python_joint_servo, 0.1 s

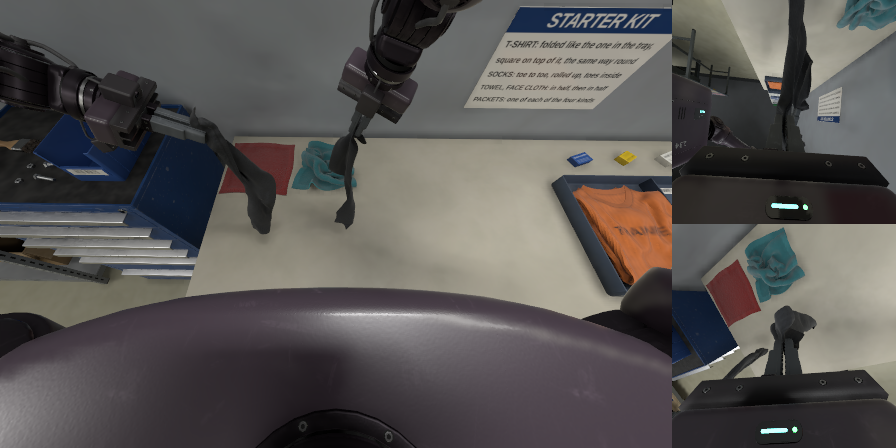R joints 132 30 -113 108 -60 25 16, 489 -41 406, 20 24 -95, -36 -89 -30, 3. L joints 71 84 -55 107 -65 58 47, 429 234 445, 0 -90 -44, 100 1 -2, 4. Torso joints 845. Base. Head 0 63. Camera 119 2 715, 45 0 -89, 0 -100 0
right.servo_j([2.311, 0.525, -1.979, 1.885, -1.045, 0.444, 0.277])
right.gripper.move(0.003)
left.servo_j([1.233, 1.474, -0.968, 1.873, -1.132, 1.018, 0.817])
left.gripper.move(0.004)
torso.move(0.845)
base.move(0.000, 0.000, 0.000)
head.move(-0.001, 1.100)

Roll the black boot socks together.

right.servo_j([2.303, 0.488, -1.995, 1.848, -1.008, 0.422, 0.141])
right.gripper.move(0.006)
left.servo_j([1.233, 1.484, -0.970, 1.868, -1.146, 1.028, 0.797])
left.gripper.move(0.006)
head.move(0.001, 1.099)
